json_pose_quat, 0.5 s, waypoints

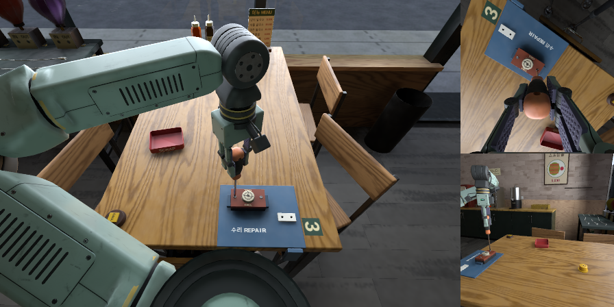R 537 -14 205, 0 -1 -100, -52 86 -1, 31. Base. Head 0 50. Camera 233 0 597, 64 0 -77, 0 -100 0
{"arm": {"position": [0.537, -0.014, 0.205], "rotation": [0.003, 0.269, -0.963, 0.004], "gripper": 0.031}, "base": [0.000, 0.000, 0.000], "head": [0.001, 0.872]}

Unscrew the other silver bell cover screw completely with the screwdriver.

{"arm": {"position": [0.540, -0.015, 0.204], "rotation": [-0.001, 0.757, -0.654, 0.002], "gripper": 0.022}}
